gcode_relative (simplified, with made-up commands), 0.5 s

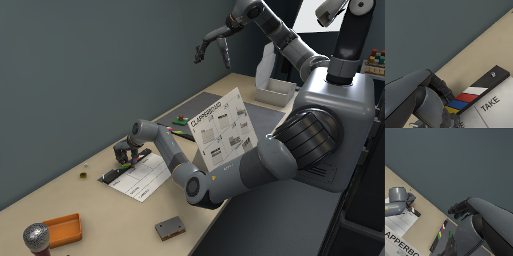R 458 -124 433, 0 0 -100, 100 0 0, 96, tips 17 -13 122, 29 106 123, 6 107 125, -18 107 121. L 707 79 23, 2 1 -100, -100 5 -2, 23, tips 17 -21 124, 25 -60 125, 6 -60 125, -14 -43 56. Base. Camera 52 779 711, 41 -77 -49, -87 -49 4

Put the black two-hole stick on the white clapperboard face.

T2 G91 G1 X-0.8 Y0.1 Z-1.9 A0.0 B0.0 C0.0 S8.1
T2 M100 (thumb) 0.2 5.0 1.8
T2 M100 (index) 0.1 -1.7 0.1
